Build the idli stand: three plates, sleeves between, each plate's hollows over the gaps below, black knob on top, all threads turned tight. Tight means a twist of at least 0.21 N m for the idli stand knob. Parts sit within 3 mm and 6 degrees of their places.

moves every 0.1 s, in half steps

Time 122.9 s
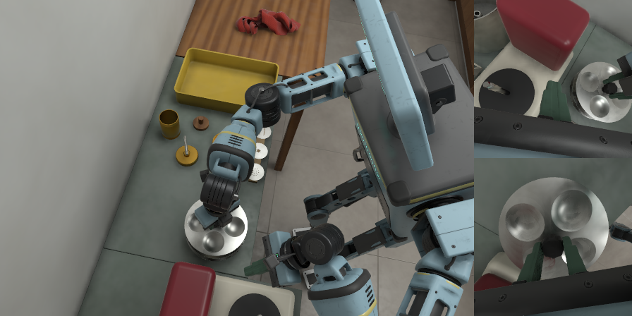C561 R502749338500600499580500560031e529704410 L518723301437577490484500599000e588707242

R500522500499542498500
R500522500499542498500
R502522499499542498500
R502522499499542498500
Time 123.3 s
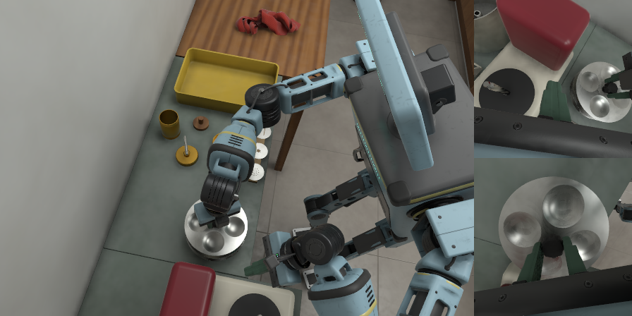C561 R502749337500600499593500537031e529704410 L518723301437577490484500599000e588707242

R500522500499536498500
hold
hold
hold
R498510501
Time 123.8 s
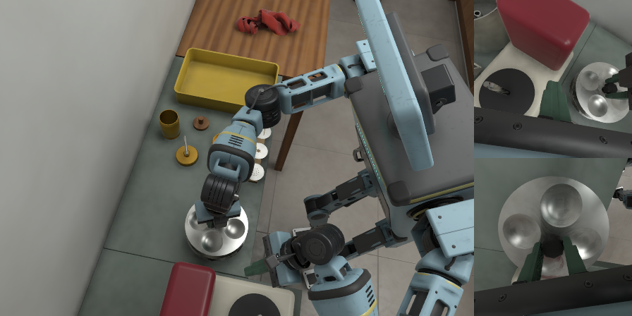C561 R502749337501600499597500524031e529705410 L518723301437577490484500599000e588707242

R498502501502506499513
R498500501
hold
hold
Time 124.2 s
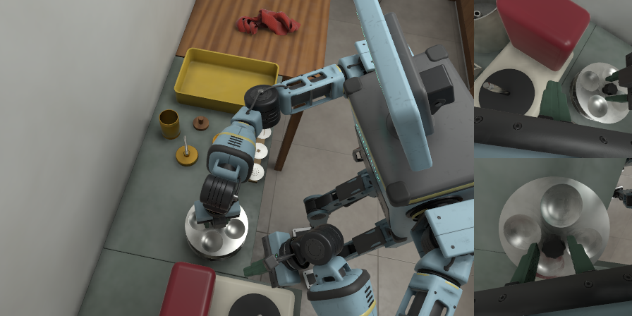C561 R502749337501600500597499523044e529705409 L518723301437577490484500599000e588707242

R501494502500502500516
R501470502
R506444504
R523438519
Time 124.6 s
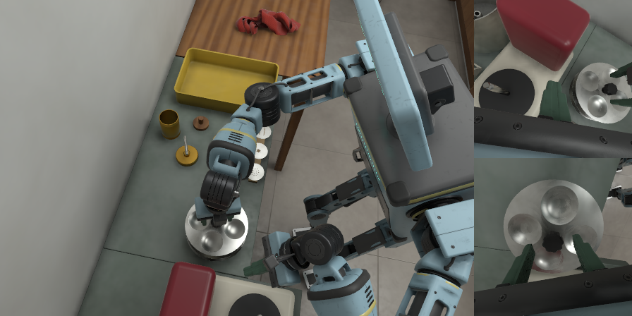C561 R503743338501600500598499522060e529702410 L518723301437577490484500599000e588707242

R539446538e482470551
R554456551499500498500e479456574
R558464556e482446577
R539480538e491464551
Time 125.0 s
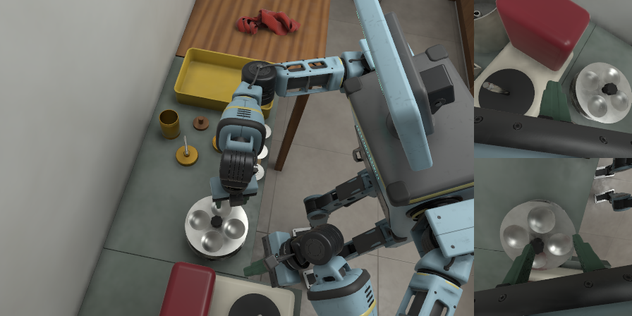C561 R513733348501600499598500522060e525693423 L518723301437577490484500599000e588707242

R514492514
hold
hold
L500500500500500500540
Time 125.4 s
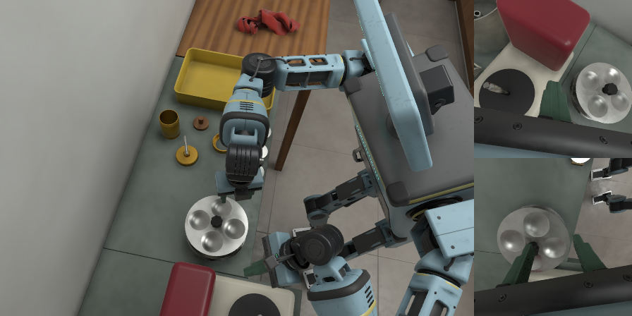C561 R515732350501600499598499522060e525691426 L518723301437577490484500599000e588707242

L501500502500500500540
L500500500500500500540
L500500500500500500540
L500500500500500500534
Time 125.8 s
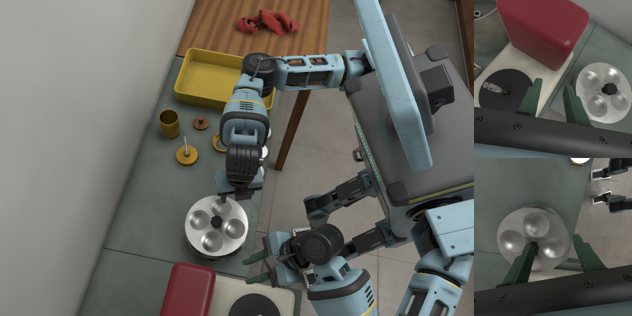C561 R515732350501600499598499522060e525691426 L518723301437577490484500599041e588707242

hold
hold
hold
hold
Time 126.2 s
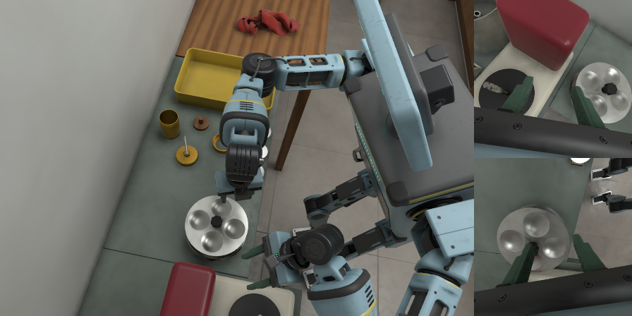C561 R515732350501600499598499522060e525691426 L518723301437577490484500599060e588707242

hold
hold
hold
hold
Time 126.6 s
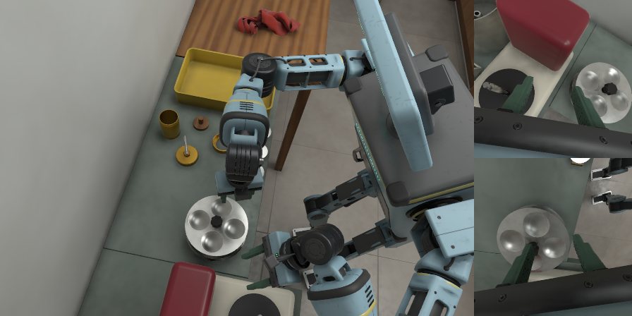C561 R515732350501600499598499522060e525691426 L518723301437577490484500599060e588707242

hold
hold
hold
hold
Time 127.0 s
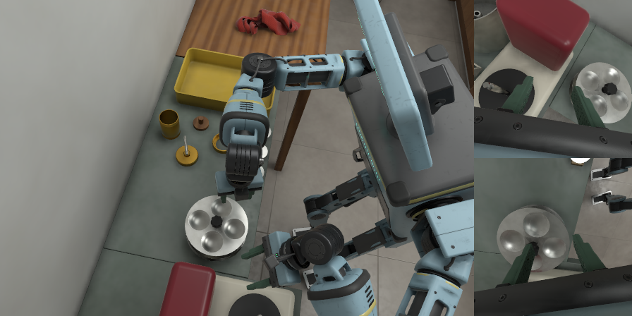C561 R515732350501600499598499522060e525691426 L518723301437577490484500599060e588707242

done
